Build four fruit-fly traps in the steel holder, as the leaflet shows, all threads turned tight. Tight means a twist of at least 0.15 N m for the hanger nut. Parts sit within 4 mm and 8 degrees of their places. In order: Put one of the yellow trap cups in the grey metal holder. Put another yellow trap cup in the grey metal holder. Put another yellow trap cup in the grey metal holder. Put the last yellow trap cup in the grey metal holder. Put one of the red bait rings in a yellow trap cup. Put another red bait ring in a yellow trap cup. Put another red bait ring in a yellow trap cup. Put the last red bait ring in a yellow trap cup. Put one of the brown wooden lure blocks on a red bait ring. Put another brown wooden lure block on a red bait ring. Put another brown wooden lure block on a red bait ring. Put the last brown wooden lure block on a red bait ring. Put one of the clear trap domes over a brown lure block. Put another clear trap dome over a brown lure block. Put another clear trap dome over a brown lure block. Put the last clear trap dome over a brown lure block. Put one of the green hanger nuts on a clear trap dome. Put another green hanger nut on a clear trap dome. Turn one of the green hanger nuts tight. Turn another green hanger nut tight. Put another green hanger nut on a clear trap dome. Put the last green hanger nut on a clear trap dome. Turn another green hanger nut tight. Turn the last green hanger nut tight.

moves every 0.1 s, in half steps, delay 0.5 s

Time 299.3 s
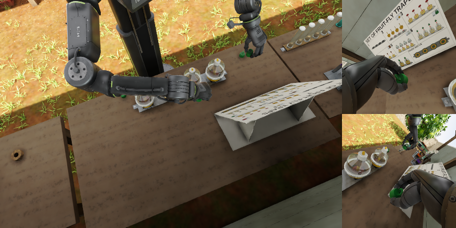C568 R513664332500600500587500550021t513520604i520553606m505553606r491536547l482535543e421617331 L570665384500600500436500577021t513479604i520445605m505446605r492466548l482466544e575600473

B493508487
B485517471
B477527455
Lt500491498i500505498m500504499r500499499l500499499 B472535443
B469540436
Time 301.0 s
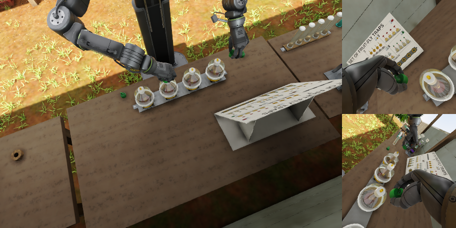C568 R480664354500600500599500517021t513520604i520553606m505553606r491536547l482535543e393617384 L552666383500600500467500594021t512479604i520446605m505445606r492464547l482465543e586600464

hold
hold
hold
hold
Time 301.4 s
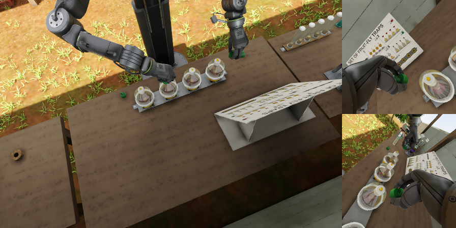C568 R480664354500600499599500517021t513520604i520553606m505553606r491536547l482535543e393617384 L551665383500600500467500594021t512479604i520446605m505445606r492464547l482465543e587600465

hold
hold
R498500506500496500500 L492498501500498500500
R499502512500490500500 L482498502500496500500
